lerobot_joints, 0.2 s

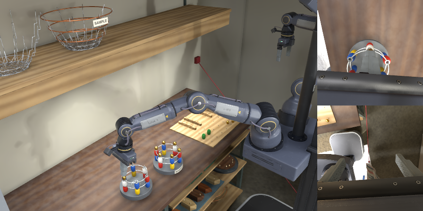R joints -17 -19 -22 103 -27 93 -6, 278 -375 378, 0 0 -100, 0 -100 0, 110. L joints 46 55 -36 32 17 72 25, 395 768 134, 0 15 -99, 100 -2 0, 0. Torso joints 564. Base. Camera -429 1287 993, 65 -59 -48, -69 -73 -4
{"right_j1.pos": -17.2, "right_j2.pos": -19.2, "right_j3.pos": -22.4, "right_j4.pos": 102.5, "right_j5.pos": -27.3, "right_j6.pos": 92.9, "right_j7.pos": -6.2, "right_grip.pos": 100, "left_j1.pos": 46.5, "left_j2.pos": 54.6, "left_j3.pos": -35.8, "left_j4.pos": 31.6, "left_j5.pos": 16.9, "left_j6.pos": 72.2, "left_j7.pos": 25.4, "left_grip.pos": 0, "t1.pos": 564.2, "forward.pos": 0.0, "left.pos": 0.0, "turn_left.pos": 0.0}

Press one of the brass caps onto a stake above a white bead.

{"right_j1.pos": -17.2, "right_j2.pos": -19.2, "right_j3.pos": -22.4, "right_j4.pos": 102.5, "right_j5.pos": -27.3, "right_j6.pos": 92.9, "right_j7.pos": -6.2, "right_grip.pos": 100, "left_j1.pos": 46.6, "left_j2.pos": 55.2, "left_j3.pos": -35.7, "left_j4.pos": 31.7, "left_j5.pos": 17.0, "left_j6.pos": 71.6, "left_j7.pos": 25.5, "left_grip.pos": 0, "t1.pos": 564.2, "forward.pos": 0.0, "left.pos": 0.1, "turn_left.pos": 0.0}
